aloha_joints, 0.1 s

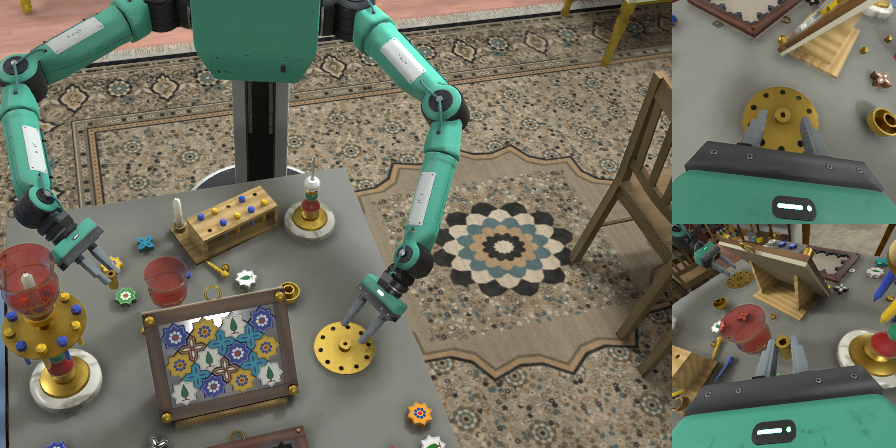R joints 80 49 -89 68 -43 45 -66, 788 -279 961, 42 73 -54, 87 -50 0, 20. L joints 88 34 -121 55 -15 30 -76, 840 261 852, 49 -59 -64, -77 -64 0, 49. Torso joints 608. Base. Camera 1793 104 2298, -66 6 -75, 1 100 7
[1.531, 0.600, -2.105, 0.958, -0.265, 0.531, -1.327, 0.45, 1.405, 0.848, -1.549, 1.193, -0.751, 0.779, -1.150, 0.18, 0.608, 0.000, 0.000, 0.000]

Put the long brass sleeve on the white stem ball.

[1.532, 0.601, -2.106, 0.961, -0.266, 0.530, -1.327, 0.45, 1.450, 0.841, -1.523, 1.227, -0.742, 0.909, -1.175, 0.11, 0.608, 0.000, 0.000, 0.000]
